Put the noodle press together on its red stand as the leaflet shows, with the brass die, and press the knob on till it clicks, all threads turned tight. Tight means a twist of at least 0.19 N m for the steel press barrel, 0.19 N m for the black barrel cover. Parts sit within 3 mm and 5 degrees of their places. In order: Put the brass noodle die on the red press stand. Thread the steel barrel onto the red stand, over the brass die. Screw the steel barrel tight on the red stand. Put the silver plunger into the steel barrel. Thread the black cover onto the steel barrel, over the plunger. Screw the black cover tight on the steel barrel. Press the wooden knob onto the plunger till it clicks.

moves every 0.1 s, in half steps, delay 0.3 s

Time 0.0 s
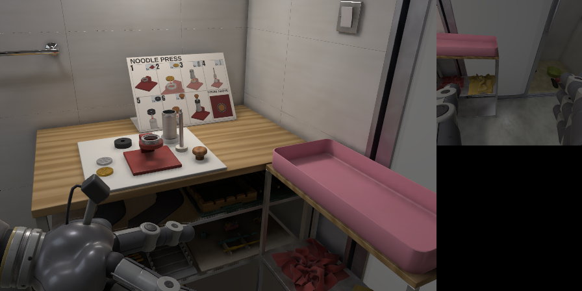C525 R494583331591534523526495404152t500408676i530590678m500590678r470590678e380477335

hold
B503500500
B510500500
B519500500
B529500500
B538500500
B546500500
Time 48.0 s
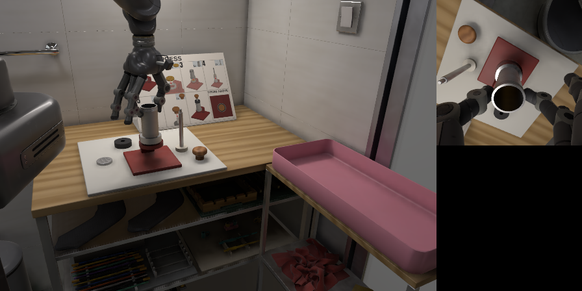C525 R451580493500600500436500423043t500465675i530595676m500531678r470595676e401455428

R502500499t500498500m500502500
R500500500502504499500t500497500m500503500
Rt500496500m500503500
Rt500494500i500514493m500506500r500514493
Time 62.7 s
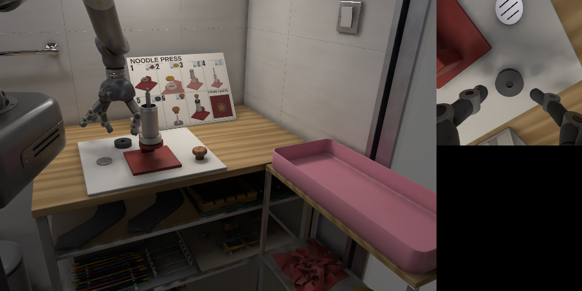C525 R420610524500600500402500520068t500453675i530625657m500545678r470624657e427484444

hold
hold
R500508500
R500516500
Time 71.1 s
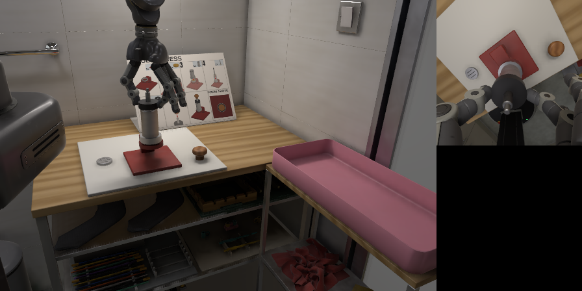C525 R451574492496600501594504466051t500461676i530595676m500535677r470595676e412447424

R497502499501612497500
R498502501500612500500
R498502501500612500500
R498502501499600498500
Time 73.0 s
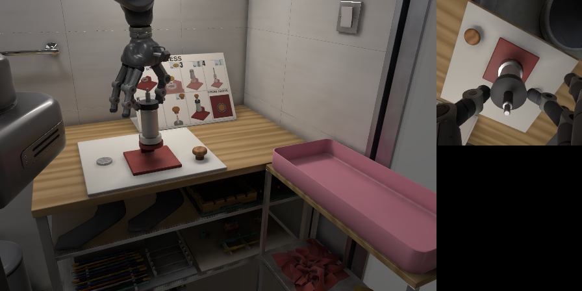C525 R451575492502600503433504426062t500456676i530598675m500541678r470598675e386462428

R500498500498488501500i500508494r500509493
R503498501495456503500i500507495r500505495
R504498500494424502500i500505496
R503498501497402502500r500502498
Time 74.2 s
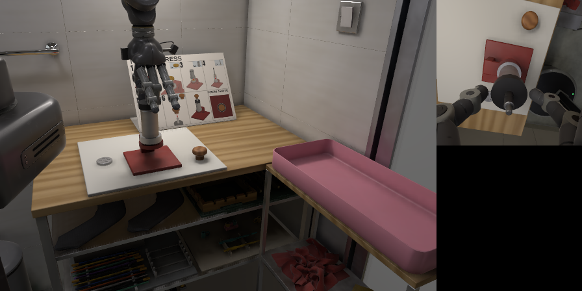C525 R451574492500600500562500422067t500453676i530623658m500543678r470625657e404450425

R500500500500388500500
R500500500500388500500
R500500500498388501500
R500498500498388501500
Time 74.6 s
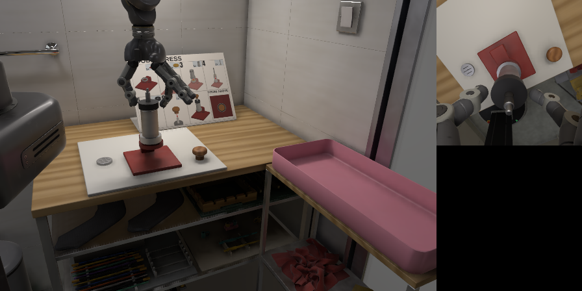C525 R451574493501600500600499499067t500453676i530623658m500543678r470625657e414446423

R500500500500390500500
R499500498500388500500
R498500501498388501500
R500500500498388501500
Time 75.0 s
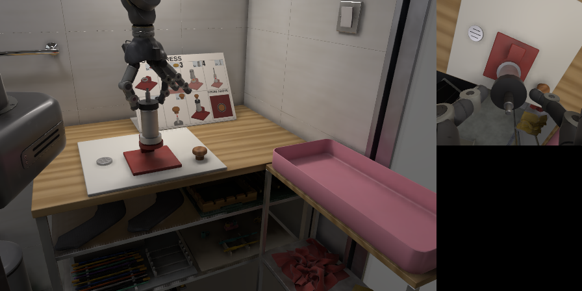C525 R451574493501600500556500583067t500453676i530623658m500543678r470625657e426443420

R500500500498388501500
R500500500500388500500
R499500498501390502500
R499500498498392501500
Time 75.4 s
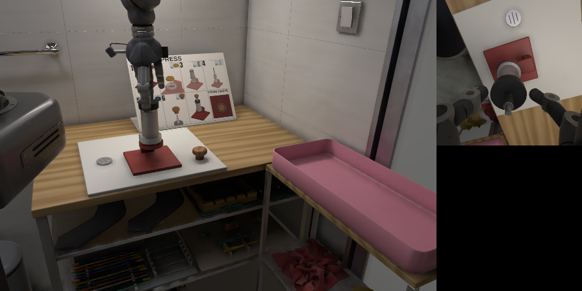C525 R451574493501600500482500598067t500453676i530623658m500543678r470625657e432443419

R500500500500394500500
R500500500500394500500
R501500497500392500500
R502500499500392500500
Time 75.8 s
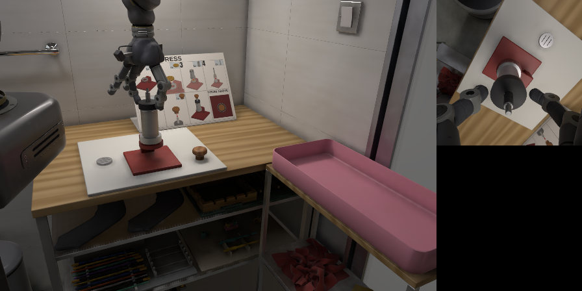C525 R451574493500600500408500540067t500453676i530623658m500543678r470625657e443443416

R500500500498396501500
R500500500498408501500
R500500500500422500500
R500500500500454500500
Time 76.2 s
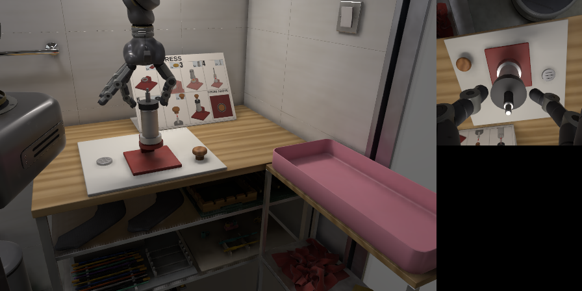C525 R451574492501600500405501468067t500453676i530623658m500543678r470625657e448444415

hold
hold
hold
Rt500504500m500496500
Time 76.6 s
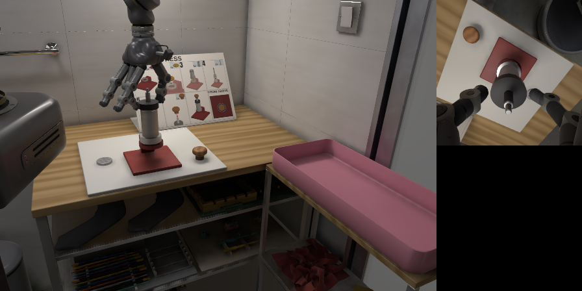C525 R451574493500600500439500421067t500453676i530623658m500543678r470625657e454446414

Rt500505500m500495500
Rt500505500
Rt500505500m500495500
Rt500505500m500496500
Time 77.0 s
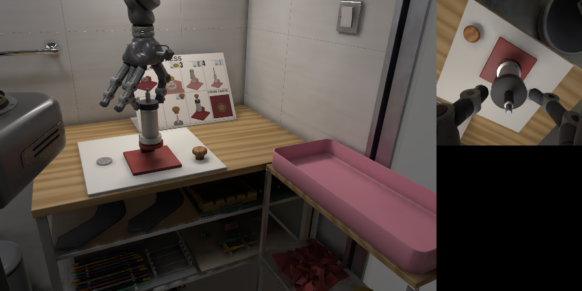C525 R451574493500600500438500422064t500455676i530623658m500542678r470625657e454446414

Rt500505500m500500501
Rt500504499i500501499m500494499r500499501
Rt500512497i500498502m500480495r500494505
Rt500519495i500494505m500469490r500493506
Rt500521494i500491507m500468489r500492506
Rt500522494i500491507m500467489r500492506
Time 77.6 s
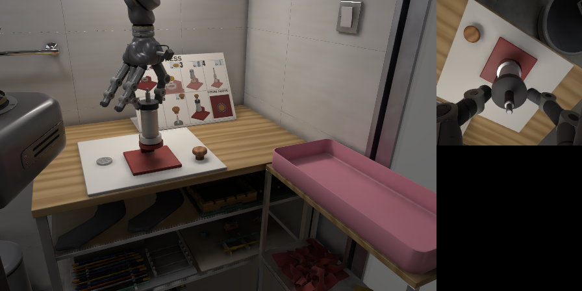C525 R451574493500600500438500422053t500460676i530622659m500537678r470623658e454446414

Ri500494504r500492506
R500500500500506500500i500497502r500492505
R500500500500534500500r500492505
R500502500500566500500m500468490r500492505
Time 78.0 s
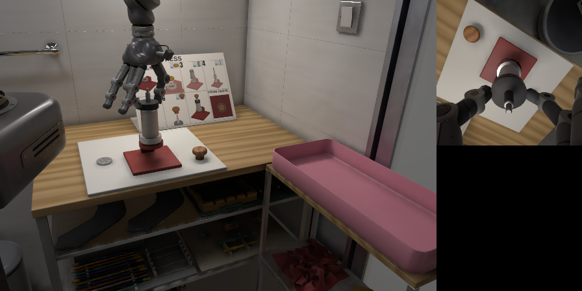C525 R451574493500600500438500422051t500461675i530610669m500536677r470614665e453446414

R500502500500590500500r500492505
R500500500500602500500r500492505
R500502500500606500500
R499502498500608500500
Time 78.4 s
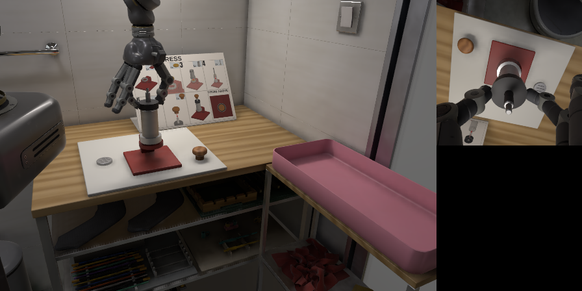C525 R451574493500600500414500449051t500461675i530606672m500536677r470605671e451445414

R499502498500608500500
R500502500500608500500
R499502498500608500500
R499502498500608500500
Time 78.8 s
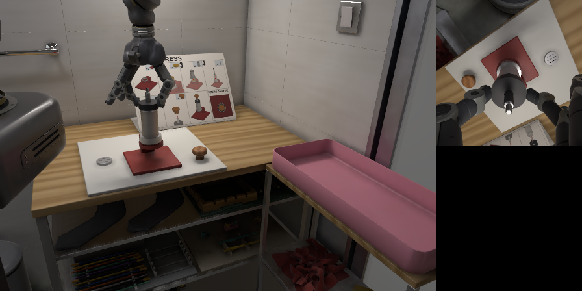C525 R451574493500600500408500539051t500461675i530606672m500535677r470598675e442443416

R499502498500608500500
R499502498500610500500
R499502498500612500500
R499502498500614500500
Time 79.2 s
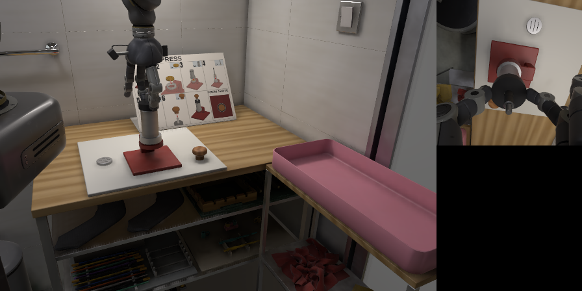C525 R451574493500600500468500595051t500461675i530606672m500535677r470598676e434443418

R499502498500614500500
R498502501500612500500
R498502501500612500500
R499502498502612499500
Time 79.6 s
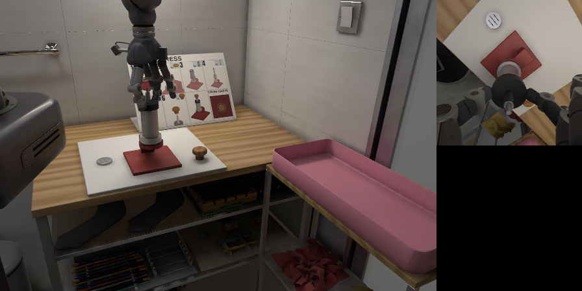C525 R451574493500600500553500585051t500461675i530606672m500535677r470598676e426443420

R500502500502614499500e450512511
R498502501500614500500
R498502501500612500500
R500502500500612500500
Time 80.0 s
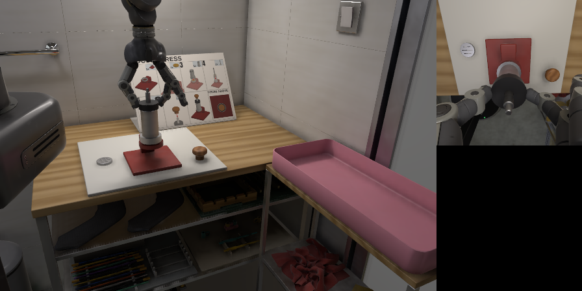C525 R451575492500600500597500524051t500461675i530606672m500535677r470598676e419445422

R500502500499614498500
R500502500499612498500
R500502500502612499500
R500502500502612499500
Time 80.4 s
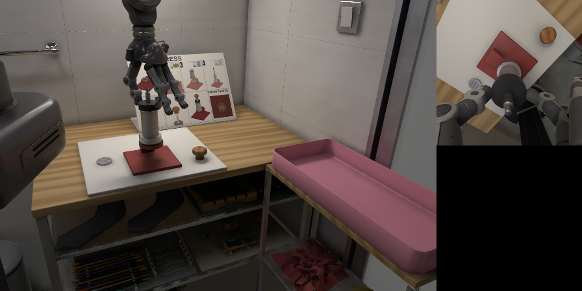C525 R451575492500600500580500439051t500461675i530606672m500535677r470598676e409448424

R500502500499612498500
R500502500500612500500
R500502500500604500500
R500502500500590500500
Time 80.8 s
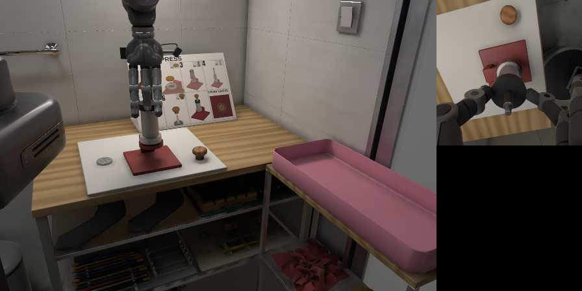C525 R451575492500600500493500400051t500461675i530606672m500535677r470598676e395456428

R500502500500560500500
R502500499500524500500
hold
hold
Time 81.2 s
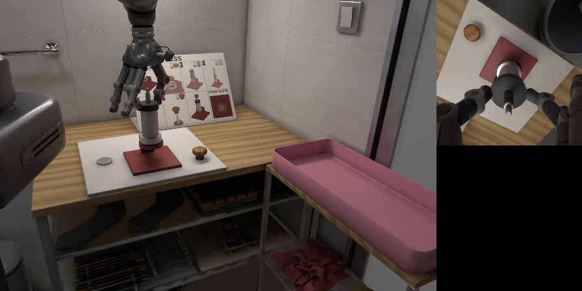C525 R451575493500600500433500426051t500461675i530606672m500535677r470598676e387463430

Rt500515497i500502499m500477494
Rt500505499i500501500m500493499
Rt500499500m500501500
Rt500498500m500502500
Rt500497500m500503500
Rt500496500i500501499m500504500r500502499
